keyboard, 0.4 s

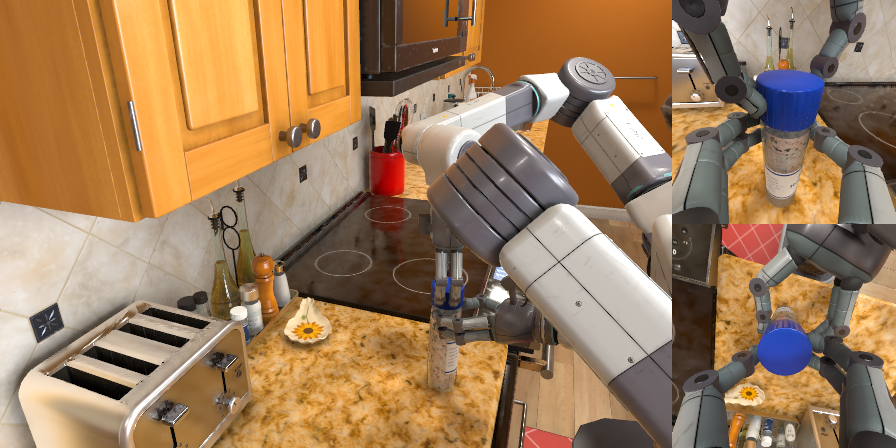R 168 412 704, 0 100 0, -12 0 -99, 43, tips 0 -30 144, 12 31 147, -12 28 146. L 174 458 699, -81 20 55, 57 0 82, 42, tips 0 32 146, 12 -28 145, -12 -27 145. Camera 610, -1 38 93, 100 4 0

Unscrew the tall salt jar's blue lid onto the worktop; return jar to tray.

R> a1 q9 x15 thumb 0 0 1 index 0 -2 -1 middle 0 1 1 L> x15 index 0 -2 2 middle 0 -2 2
